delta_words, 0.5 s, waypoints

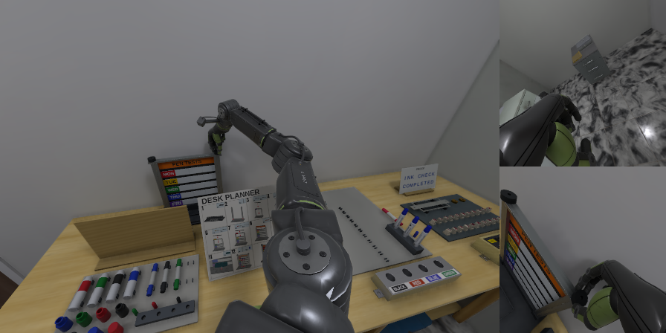R -145 356 718, 1 100 0, -60 0 80, 21, tips 15 29 124, 24 64 125, 6 66 125, -10 40 62, -21 40 55. L -683 329 -408, 3 100 1, 90 -4 43, 19, tips 17 -23 106, 17 -71 108, 6 -44 74, -10 -40 66, -21 -39 60. Base. Head -66 31. Camera 681, 0 52 85, 100 0 0

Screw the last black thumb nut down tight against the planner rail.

R up 1 away 1 cw 6 close 14t502523492i497488497m500488495r500501495l500501497 L right 0 tipaway 0 open 1t500500500i500500500m500500499r500499499l500500500 E501500
